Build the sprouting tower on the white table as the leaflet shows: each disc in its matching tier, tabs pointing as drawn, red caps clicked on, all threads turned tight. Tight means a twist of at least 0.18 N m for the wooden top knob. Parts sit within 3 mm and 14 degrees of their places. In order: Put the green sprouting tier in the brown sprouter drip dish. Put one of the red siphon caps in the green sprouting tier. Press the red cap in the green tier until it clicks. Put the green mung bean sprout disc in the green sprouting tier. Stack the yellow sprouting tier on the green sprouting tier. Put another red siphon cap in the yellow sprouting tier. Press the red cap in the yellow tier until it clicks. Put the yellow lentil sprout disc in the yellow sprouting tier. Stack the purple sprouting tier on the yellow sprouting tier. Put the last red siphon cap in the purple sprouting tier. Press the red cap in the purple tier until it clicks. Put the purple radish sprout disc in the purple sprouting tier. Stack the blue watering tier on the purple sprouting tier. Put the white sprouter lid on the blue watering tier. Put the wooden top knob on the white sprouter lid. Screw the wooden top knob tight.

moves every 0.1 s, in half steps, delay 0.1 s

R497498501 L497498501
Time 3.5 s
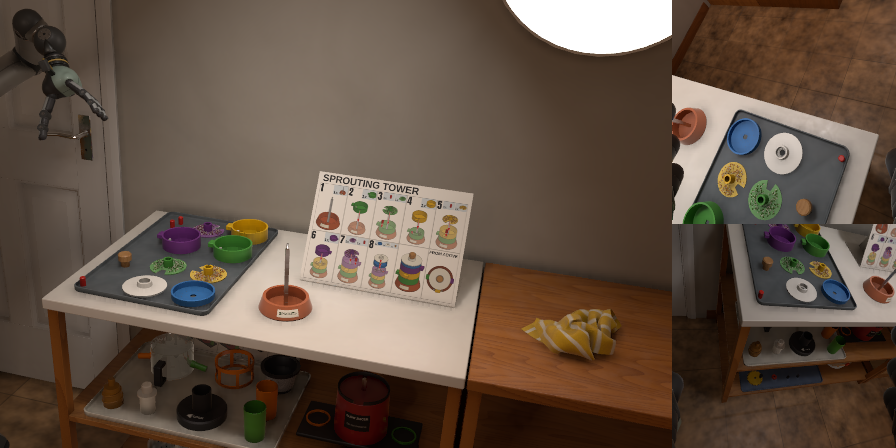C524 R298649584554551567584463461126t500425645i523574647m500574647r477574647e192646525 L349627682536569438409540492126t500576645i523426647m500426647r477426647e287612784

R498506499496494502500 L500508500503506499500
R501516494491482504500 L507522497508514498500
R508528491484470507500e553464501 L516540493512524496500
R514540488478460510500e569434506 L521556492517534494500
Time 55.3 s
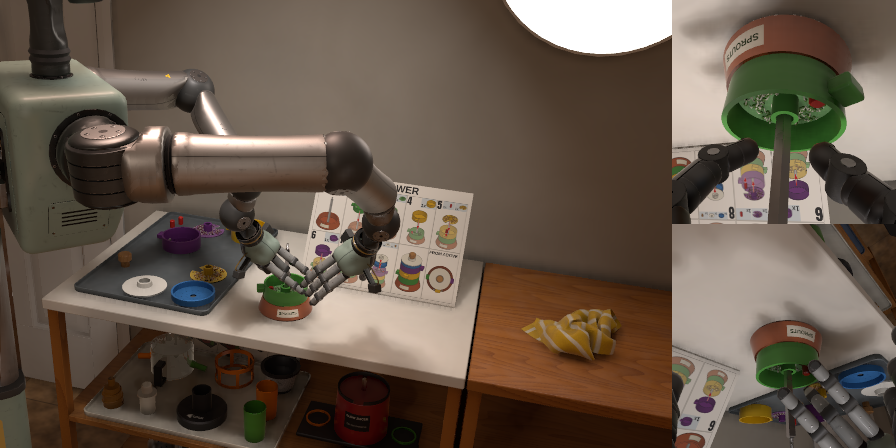C524 R514690615468584544419500441126t500425645i523574647m500574647r477574647e508590522 L477704648534583545419501559031t500525645i523399631m500476646r477402633e424600667

Lt500529505i500512509m500468504r500515510
Lt500542501i500518511m500462500r500522512
Lt500537497i500516509m500464496r500519510
Lt500526496m500477496r500512506
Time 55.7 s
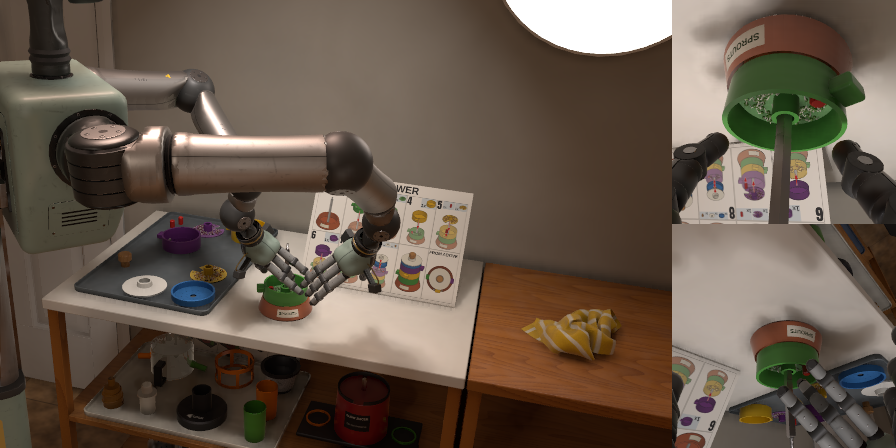C524 R515690615468584544419500441126t500425645i523574647m500574647r477574647e508590522 L477704648534583545419501559080t500548650i523412641m500449651r477414641e424600667

Lt500514496i500502500m500487497
Lt500509497i500497498r500503501
hold
L485498502500502500500t500500499i500503498m500503500r500504500
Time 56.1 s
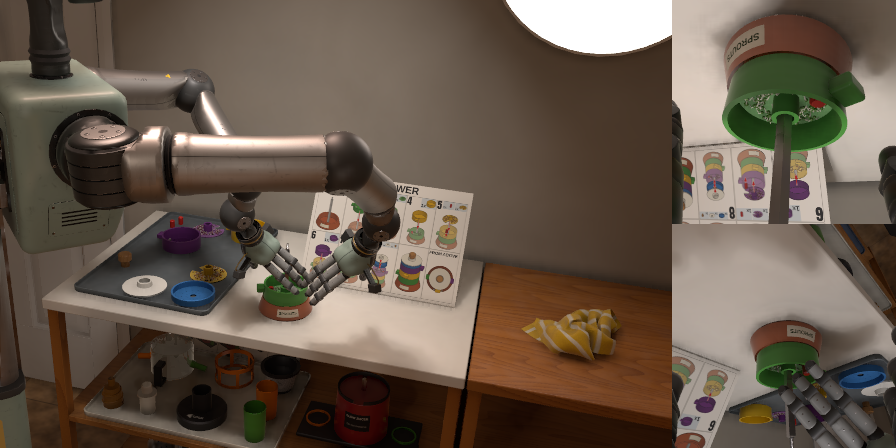C524 R514690615468584544419500441126t500425645i523574647m500574647r477574647e508590522 L477704648534583545419501559126t500573646i523426649m500427647r477425647e424600667

L462498510499506502500t500499500i500501498m500501500r500501500
L438500526497512501500t500491503i500505500m500505502r500504502
L416500543496518502500t500498500i500500498m500502500r500502500
L405500562495522504500t500498500i500499499m500501500r500501500e391472589
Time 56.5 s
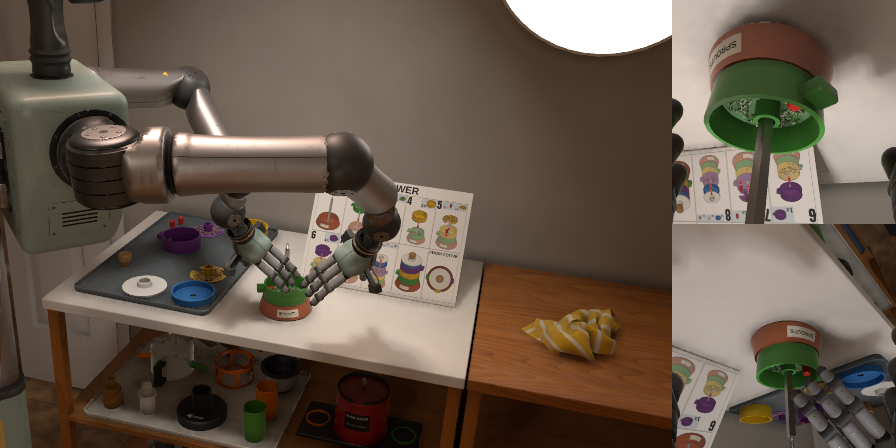C524 R515690615468584544419500441126t500425645i523574647m500574647r477574647e508590522 L470704650535583543422501562126t500572646i523429648m500428647r477428647e419599673

L408500580495524504500t500491502i500503501m500505501r500505501e363462593
L425498595497524505500t500501499i500500499m500500499r500500499e346464583
L444498602497524505500t500497500i500502500m500502500r500501500e333480565
L461500607495524504500t500505498i500498499m500498499r500498499e324508549
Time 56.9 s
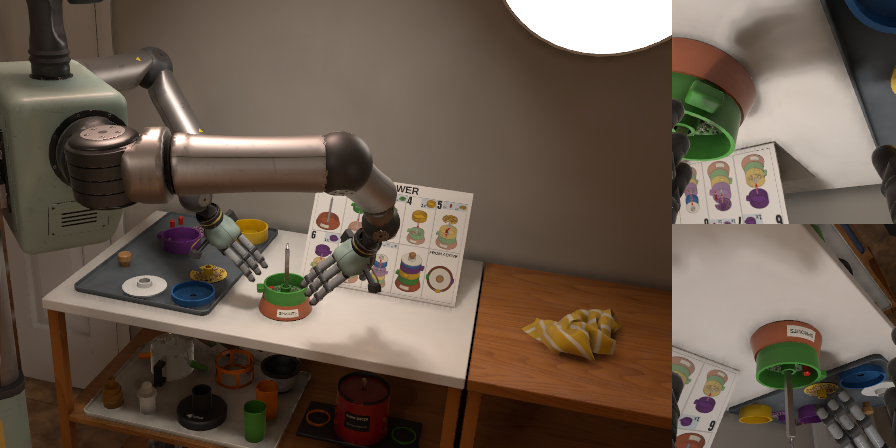C524 R514690615468584544419500441126t500425645i523574647m500574647r477574647e508590522 L452704666539585535433500575116t500566647i523431648m500432648r477432648e392592691

L474500613496524502500t500502499i500499500m500499500r500499500e334532529
L484500621498522503500t500503498i500500499m500499499r500500499e373534510
L492498623500520504500t500501499e419518503
L498498620498520503500e462504498
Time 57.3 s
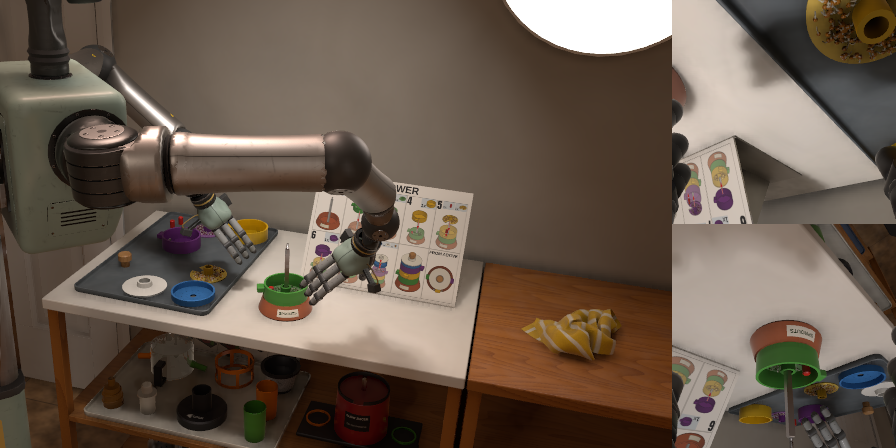C524 R514690615468584544419500441126t500425645i523574647m500574647r477574647e508590522 L446704691542587526447501585120t500570646i523430647m500431647r477431647e358596698

L498500620498520503500t500501500e487498499
L498498620500520504500e500500500
L497498622500520504500e516512500
L496498619500518504500e531508500
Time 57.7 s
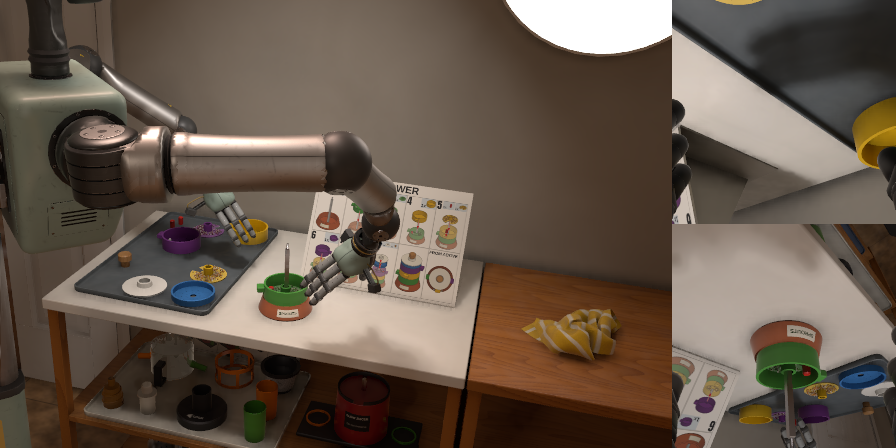C524 R514690615468584544419500441126t500425645i523574647m500574647r477574647e508590522 L446704718543589518460500592121t500571645i523431646m500431646r477431646e352597698

L496498619500518504500e551510500
L499500614500518504500e569512497
L499508607500516504500e584522492
L501516584501514503500
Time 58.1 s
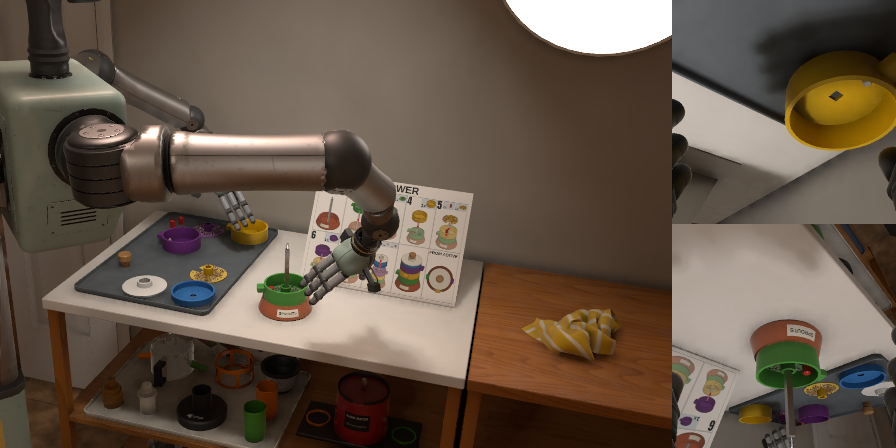C524 R514690615468584544419500441126t500425645i523574647m500574647r477574647e508590522 L445705744542590511474500596122t500571645i523431646m500431646r477431646e361599698

L499526548
L498524520503502499500
L498510503
hold
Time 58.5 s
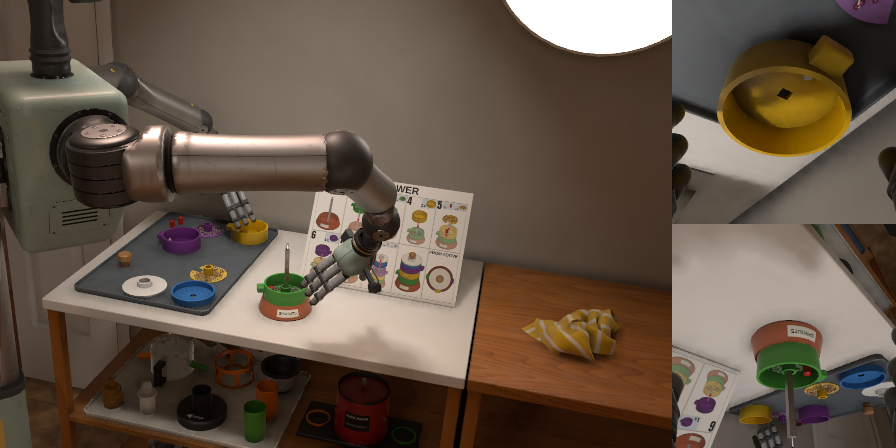C524 R514690615468584544419500441126t500425645i523574647m500574647r477574647e508590522 L445710756541591508481500598122t500571645i523431646m500431646r477431646e373605696

L498496496
hold
L499498497
L501498498
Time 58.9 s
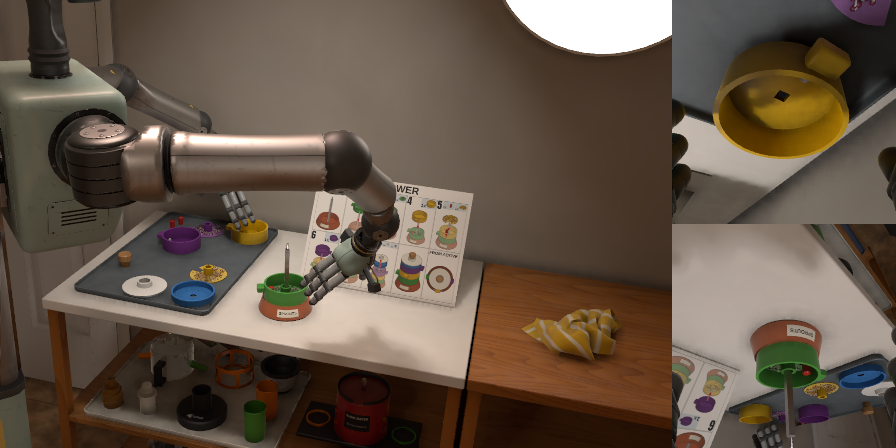C524 R514690615468584544419500441126t500425645i523574647m500574647r477574647e508590522 L445711756542590509480500598122t500571645i523431646m500431646r477431646e373606696

L511506497
L523518497
L524528496
L515530498
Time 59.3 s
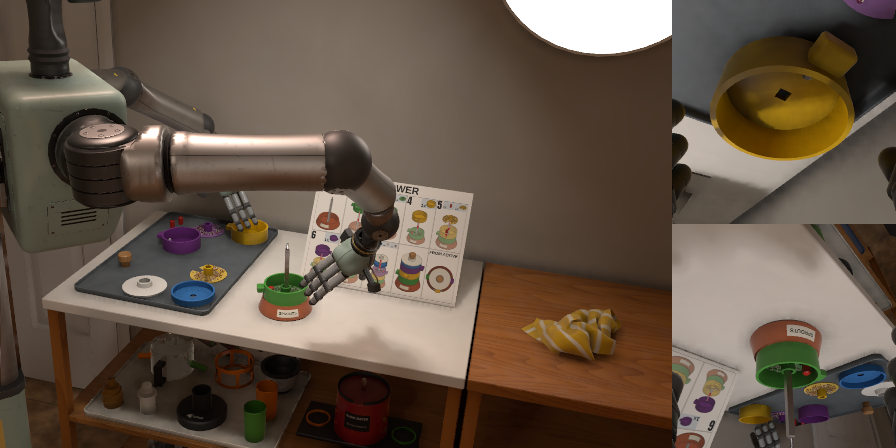C524 R514690615468584544419500441126t500425645i523574647m500574647r477574647e508590522 L448713757542590508480500598122t500571645i523431646m500431646r477431646e377608695

L507530497
L499530497
L498528496
L500524496
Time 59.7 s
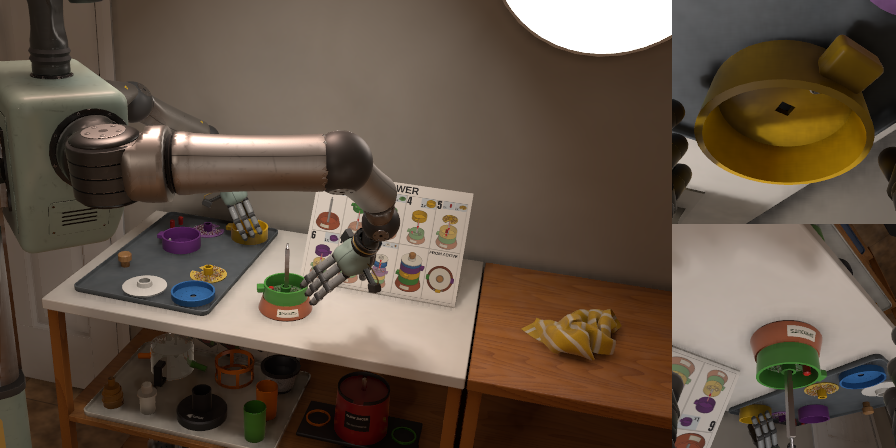C524 R514690615468584544419500441126t500425645i523574647m500574647r477574647e508590522 L450720757542591508480500598122t500571645i523431646m500431646r477431646e383616691

L500512496
L498502496
hold
hold
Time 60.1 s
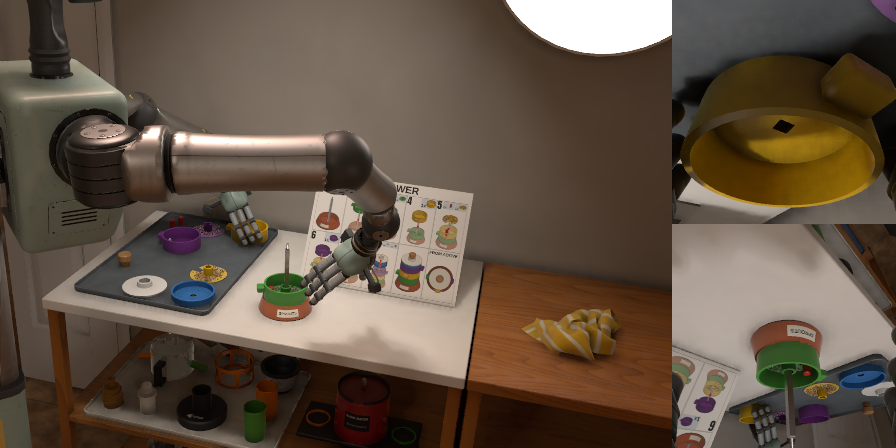C524 R514690615468584544419500441126t500425645i523574647m500574647r477574647e508590522 L450724757542590508480500598122t500571645i523431646m500431646r477431646e386621689

hold
hold
L500494493
L499492490
hold
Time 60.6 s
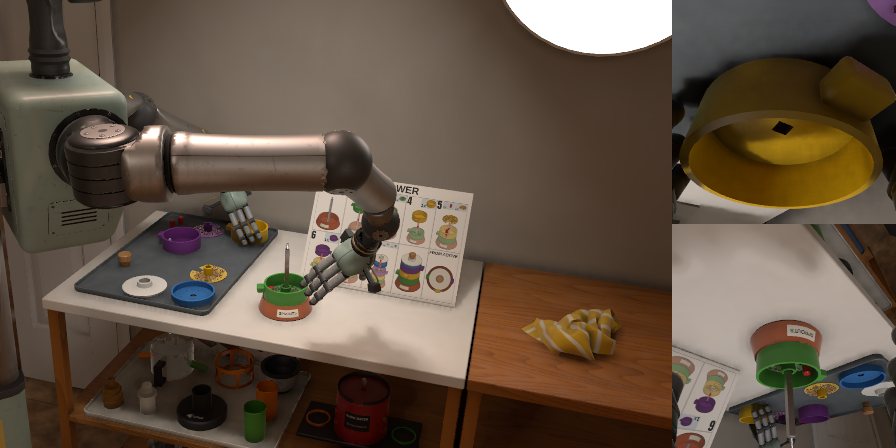C524 R514690615468584544419500441126t500425645i523574647m500574647r477574647e508590522 L450724757542590509480500598122t500571645i523431646m500431646r477431646e386621689

hold
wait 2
Lt500497500i500503500m500503500r500503500
Lt500494500i500507500m500507500r500506500
Lt500491500i500510500m500510500r500509500
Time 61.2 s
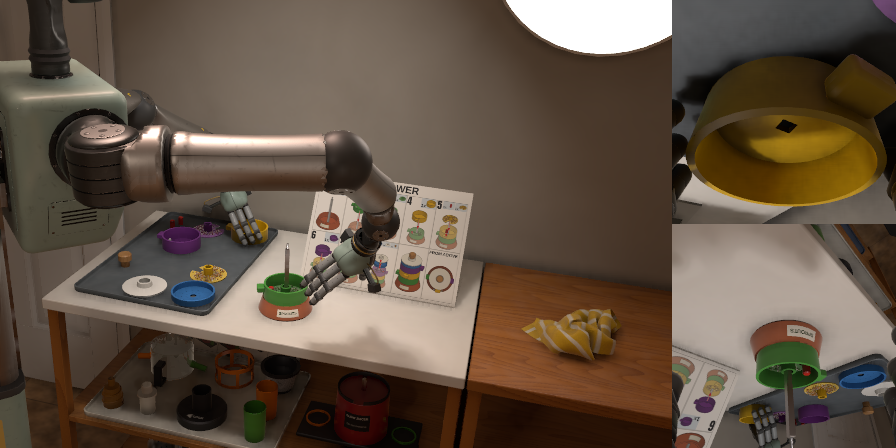C524 R514690615468584544419500441126t500425645i523574647m500574647r477574647e508590522 L450724756542590509480500598121t500570645i523432646m500432646r477432646e385619689

Lt500489500i500506500m500506500r500505500
Li500505500m500505500r500505500
Lt500503500i500501500m500502500r500501500
Lt500498502i500505501m500508502r500504501
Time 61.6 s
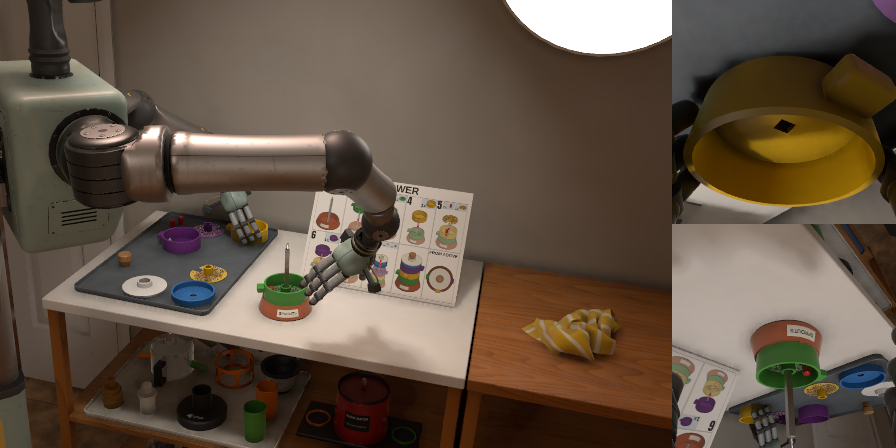C524 R514690615468584544419500441126t500425645i523574647m500574647r477574647e508590522 L450724756542590509480500598106t500562645i523440646m500438646r477440646e385620689

Lt500490503i500508501m500511502r500507501
L496490495t500484503i500509502r500508502
L496472495i500508501r500506501
L499448495t500482501i500511501m500513501r500507500
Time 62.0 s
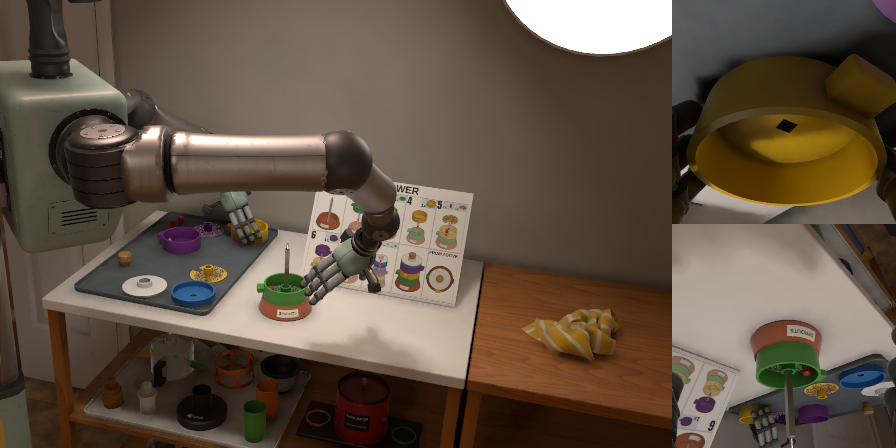C524 R514690615468584544419500441126t500425645i523574647m500574647r477574647e508590522 L450724756542591509480500598105t500563646i523443647m500440647r477445647e385619690

L501430491500498500500
L502422480499492502500r500507500
L509418461499478502500
L517414440500466500500e448438518
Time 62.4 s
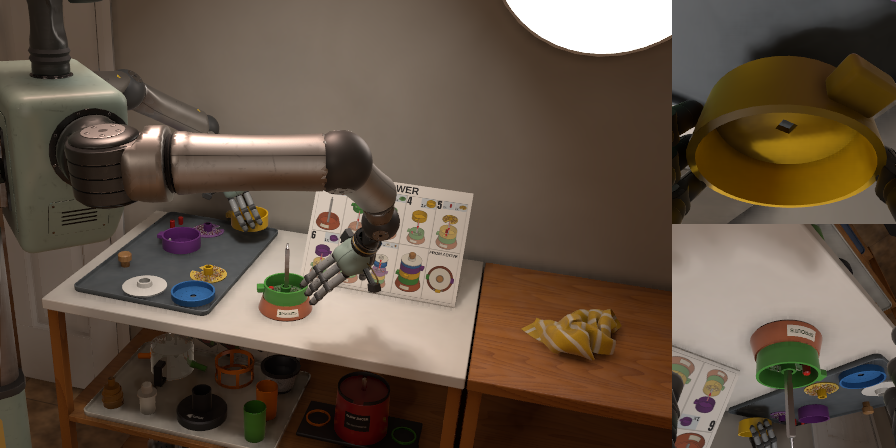C524 R514690615468584544419500441126t500425645i523574647m500574647r477574647e508590522 L450711755541591510477500597104t500563645i523443647m500441647r477445647e376607695

L524410426500458500500e457440509
L523412418500454500500
L526414418500454500500
L527416416500452500500t500484502i500509501m500512501
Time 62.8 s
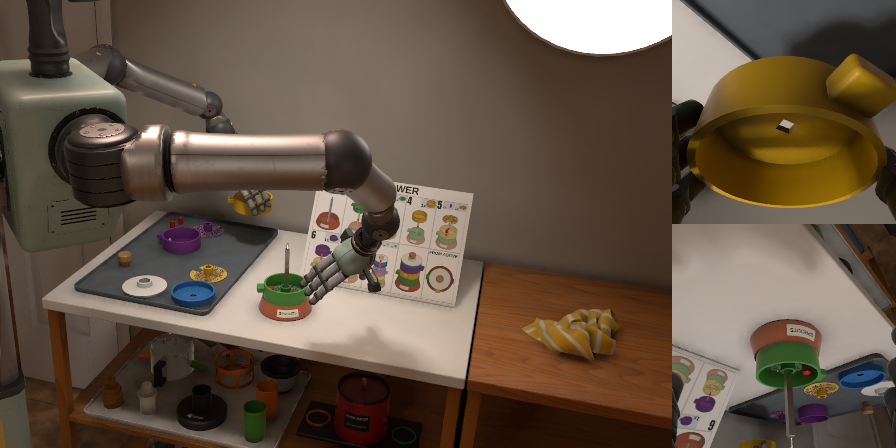C524 R514690615468584544419500441126t500425645i523574647m500574647r477574647e508589522 L455692741537590522450500587104t500563645i523443647m500441647r477445647e365594698

L530420415498450499500
L533426410498446499500e566468491
L534436404499442502500m500511501r500505501e593464481
L536446398499438502500t500485502e613464470
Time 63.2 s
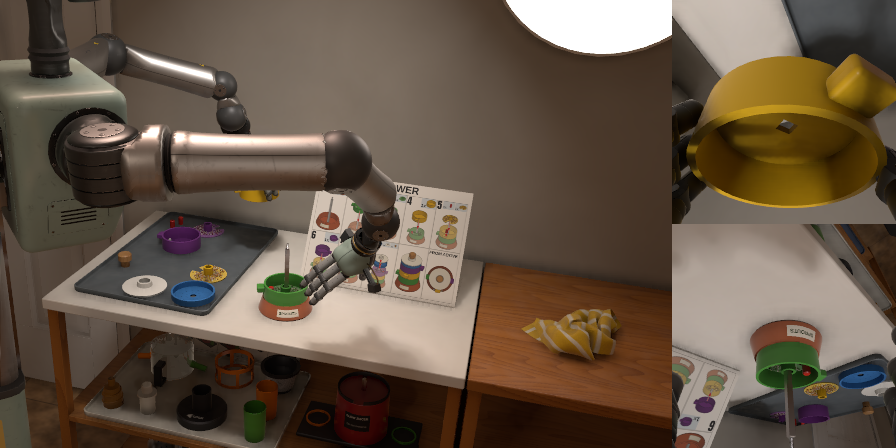C524 R514690615468584544419500441126t500425645i523574647m500574647r477574647e508590522 L461676724527590533421501562104t500563645i523443647m500441647r477445647e370587697

L539460393499436502500e633456454
L537474392499436502500t500484502i500509500r500506500e641448435
L537484392500434500500e643450417
L535496395500434500500e636462404
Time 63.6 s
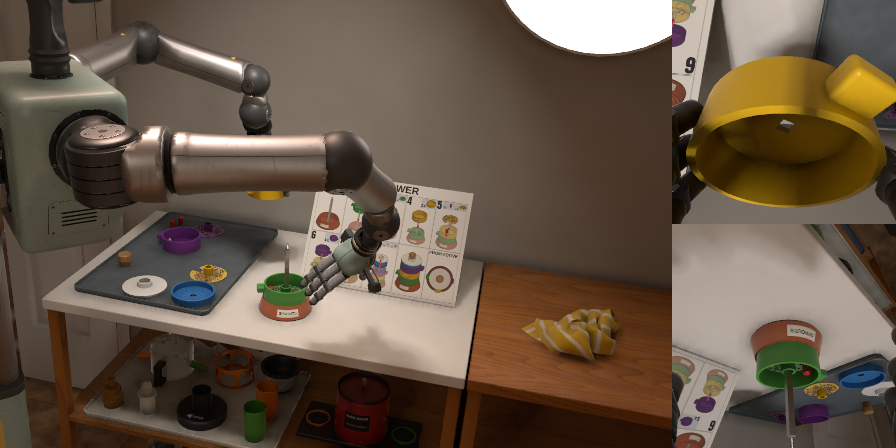C524 R514690615468584544419500441126t500425645i523574647m500574647r477574647e508590522 L468667702509591541402501520104t500563645i523443647m500441646r477445647e395577689

L537508396500434500500e629478393
L535516399500436500500e616492388
L533524398500438500500t500486502i500508501r500505501e602506384
L532526403500444500500e588518385
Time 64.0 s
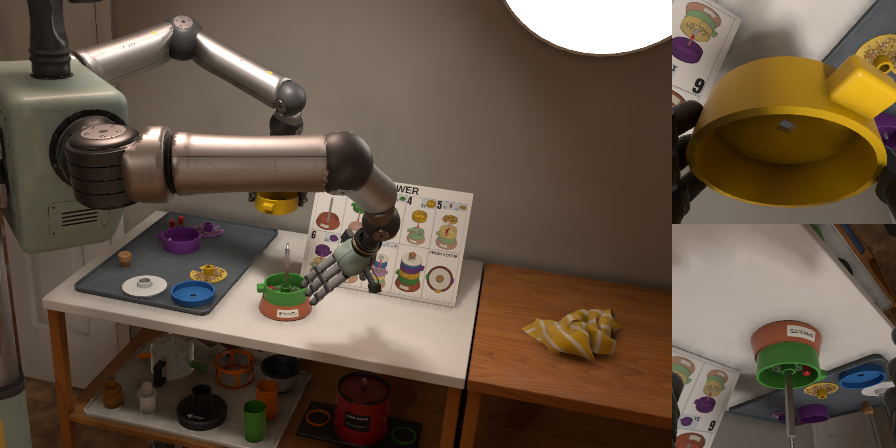C524 R514690615468584544419500441126t500425645i523574647m500574647r477574647e508590522 L476669680488591541404500472104t500563645i523443646m500441646r477445647e421571668

L530524411498460499500t500487502m500510501e565518399
L523520423499476497500e546520423
L515514444501490498500t500486502m500511501
L508510463500496500500
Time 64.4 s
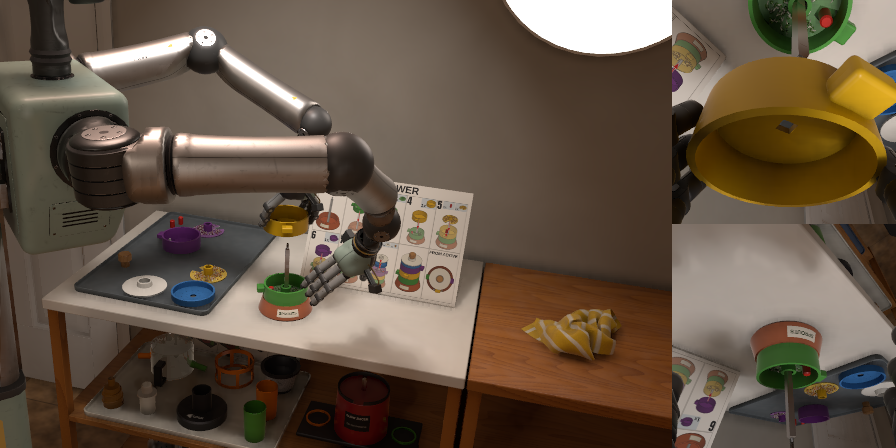C524 R515690615468584544419500441126t500425645i523574647m500574647r477574647e508590522 L483674661476591535418500443104t500563645i523443646m500441646r477445647e435574647

L500504484
hold
hold
L497498501
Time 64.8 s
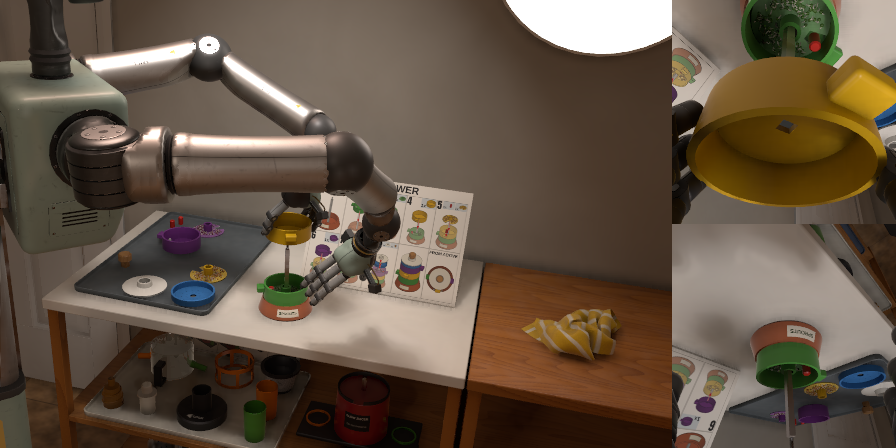C524 R515690615468584544419500441126t500425645i523574647m500574647r477574647e508590522 L484676656475590535419500442104t500563645i523443646m500441646r477445647e437576643

hold
hold
hold
hold
L493500503
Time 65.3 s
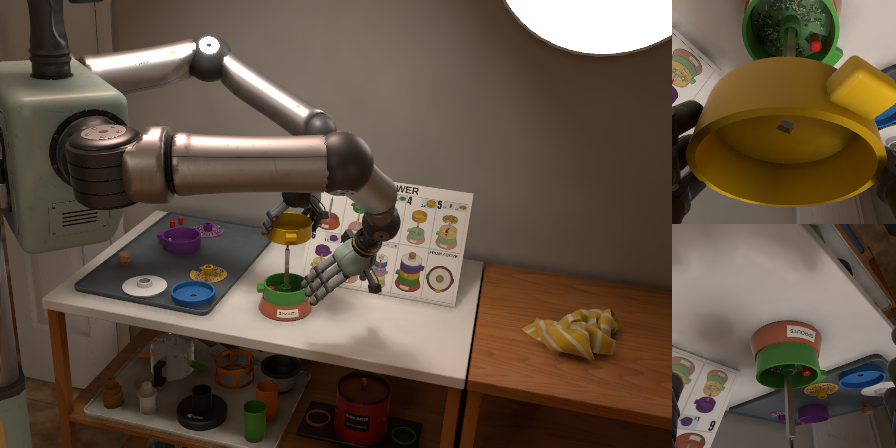C524 R515690615468584544419500441126t500425645i523574647m500574647r477574647e508590522 L484675656475590535419500442104t500563645i523443646m500441646r477445647e437576643

L494502506
hold
hold
hold
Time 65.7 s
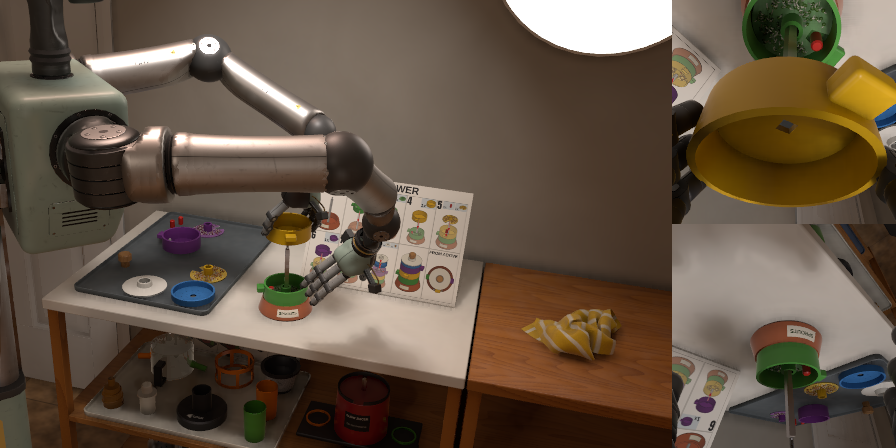C524 R515690615468584544419500441126t500425645i523574647m500574647r477574647e508590522 L484676656475590535419500442104t500563645i523443646m500441646r477445647e437576643

L496512500
L496528500498498499500
L496532500
L496526502
L497526501
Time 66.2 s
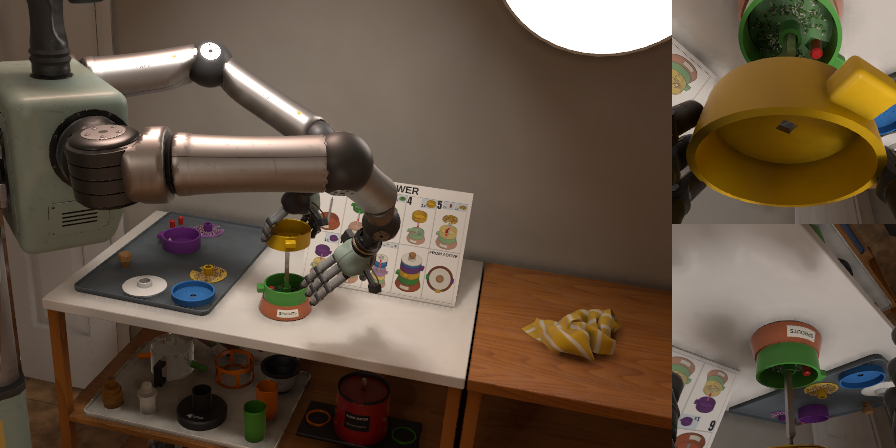C524 R515690615468584544419500441126t500425645i523574647m500574647r477574647e508590522 L484681656475591534419500441104t500563645i523443646m500441646r477445647e438580644

L496528500
L496536500
L497544501
L496560500
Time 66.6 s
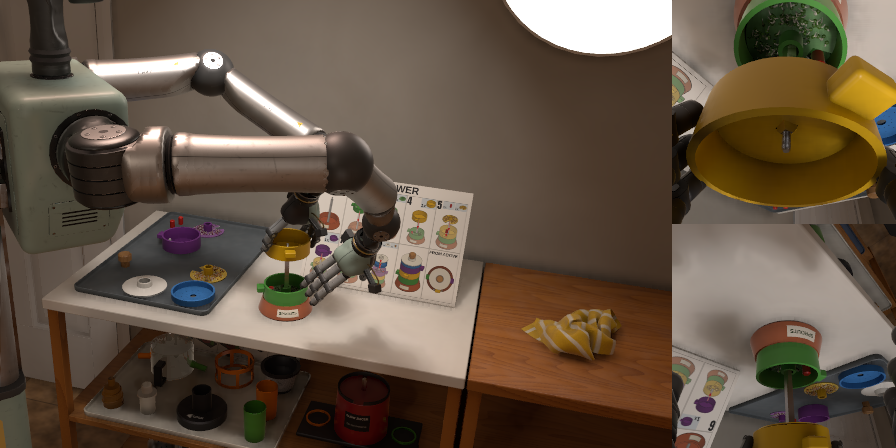C524 R514690615468584544419500441126t500425645i523574647m500574647r477574647e508590522 L484688656475591534419500441104t500563645i523443646m500441646r477445647e439585643

L497570501
L497566501
L496554500
L496540500
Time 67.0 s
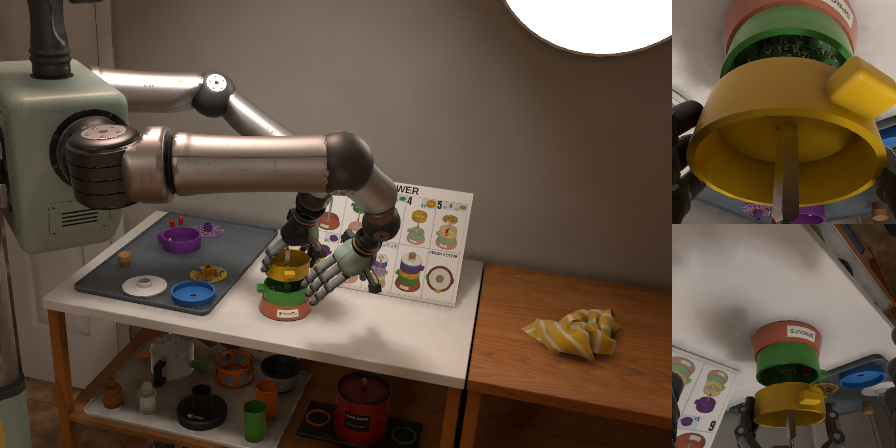C524 R515690615468584544419500441126t500425645i523574647m500574647r477574647e508590522 L484702656475591534419499441104t500563645i523443646m500441646r477445647e440596640

L496526500
hold
L496502500
hold
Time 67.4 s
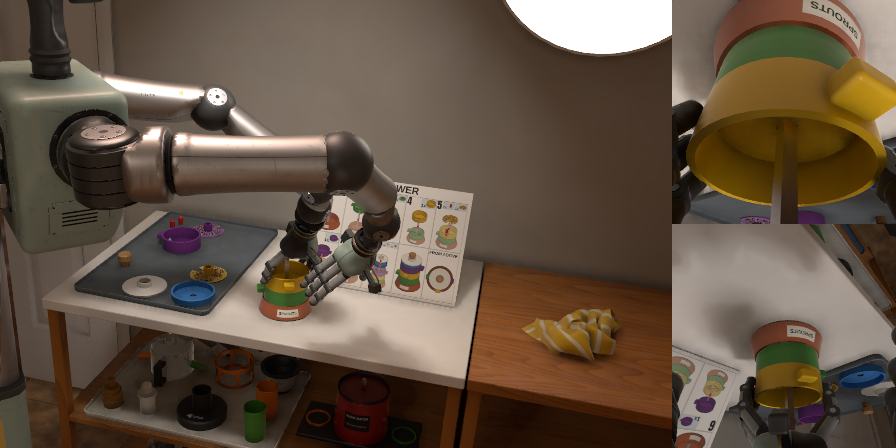C524 R515690615468584544419500441126t500425645i523574647m500574647r477574647e508590522 L484708656475591534419500441104t500563645i523443646m500441646r477445647e440601638

hold
Li500505501
Lt500490503i500500501m500507502r500498500
Lt500499503i500485499m500499502r500480497
Lt500506502i500470493m500494502r500468492
Lt500510500i500465488m500492501r500463487
Li500472487m500490499r500471485
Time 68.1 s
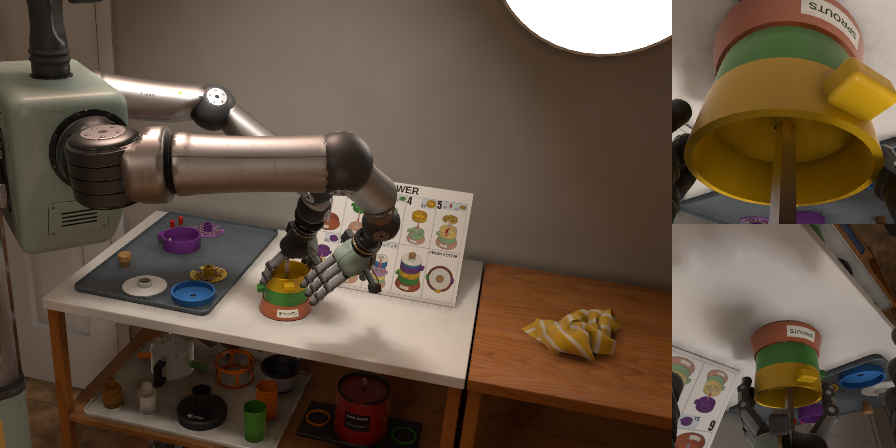C524 R514690615468584544419500441126t500425645i523574647m500574647r477574647e508590522 L484708656475591534419500441110t500565647i523430646m500437648r477429645e440601638

Li500484490m500492499r500481488
Lt500505499i500490492
Lt500504499i500494495
L496494500t500500499m500501500
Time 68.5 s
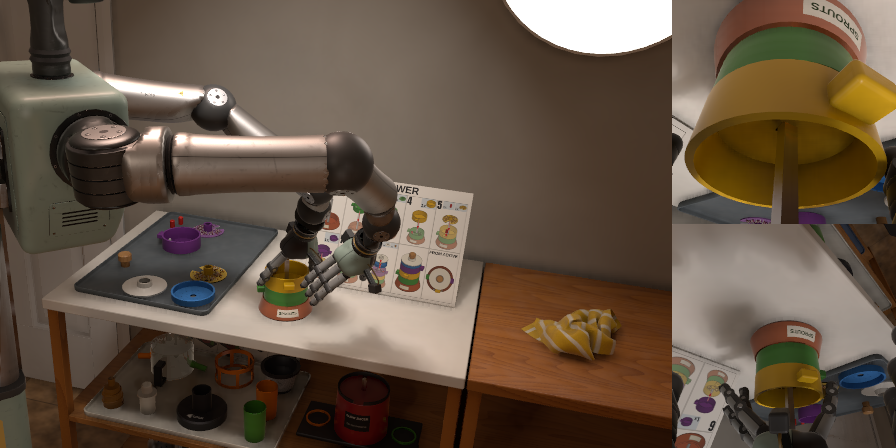C524 R515690615468584544419500441126t500425645i523574647m500574647r477574647e508590522 L484709656475591534419500441126t500573646i523402633m500427647r477398630e440601638

L498478499t500495499m500505499
L500460496t500491499m500508499
L510444480t500490499m500510499
L514438473t500490500m500510500
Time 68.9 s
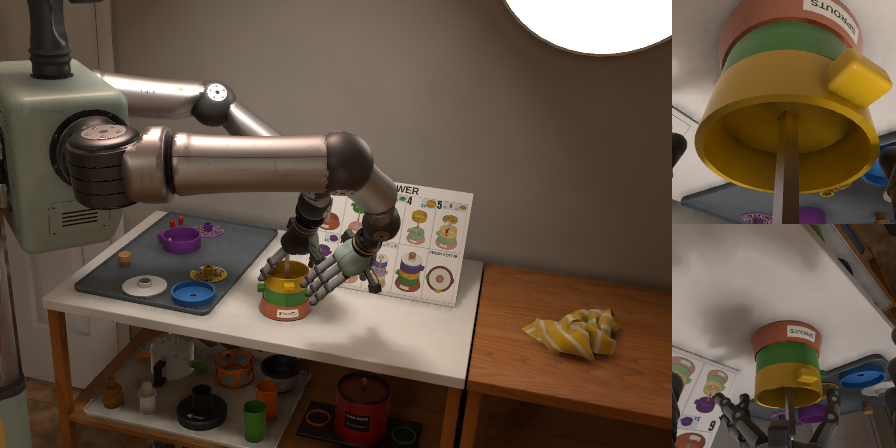C524 R515690615468584544419500441126t500425645i523574647m500574647r477574647e508590522 L485704656476591534419500441120t500570645i523397629m500432647r477397629e440598639

L493456496498508499500t500491500m500511500
L465478531497514498500t500493500m500511500
L441496563495516497500t500494499m500512500
L429506579493514496500t500494499m500512500
